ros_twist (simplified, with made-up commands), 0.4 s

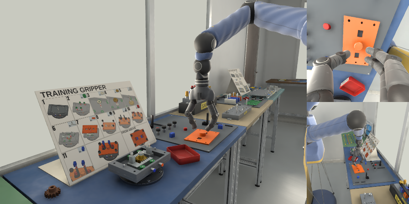R 554 -212 60, -3 1 -100, -99 -16 3, 41, tips 0 -33 177, 15 31 178, -15 31 178. Base. Camera 185 646 342, 59 -79 -19, -80 -60 -1

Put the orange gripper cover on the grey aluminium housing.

twist: {linear: {x: 0.000, y: -0.027, z: -0.026}, angular: {x: 0.00, y: -0.01, z: -0.17}}
gripper: {position: 0.041}
thumb: {thumb_x: 0.000, thumb_y: 0.000, thumb_z: 0.000}
index: {index_x: 0.000, index_y: 0.000, index_z: 0.000}
middle: {middle_x: 0.000, middle_y: 0.000, middle_z: 0.000}
cmd_vel: {linear: {x: 0.000, y: 0.000}, angular: {z: 0.000}}
